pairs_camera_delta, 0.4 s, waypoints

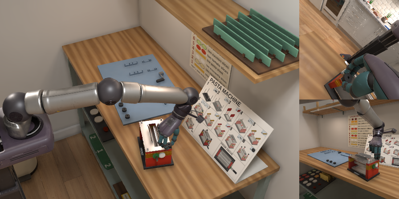R 85 195 1551, 1 76 65, -81 39 -44, 17, tips 17 32 124, 24 65 126, 5 63 125, -10 43 56, -22 42 51. Base. Camera 1290, -1 -76 -65

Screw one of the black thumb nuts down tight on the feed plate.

position x=+2 y=+0 z=-1 rotation rx=-0.1 ry=-4.6 rz=-4.0 grip=+8 thumb thumb_x=+0 thumb_y=-5 thumb_z=+0 index index_x=+0 index_y=+5 index_z=+0 middle middle_x=+0 middle_y=+5 middle_z=+1 ring ring_x=+0 ring_y=+0 ring_z=+0 little little_x=+0 little_y=+0 little_z=+0 | base forward=+0 left=+0 turn_left=+0.0
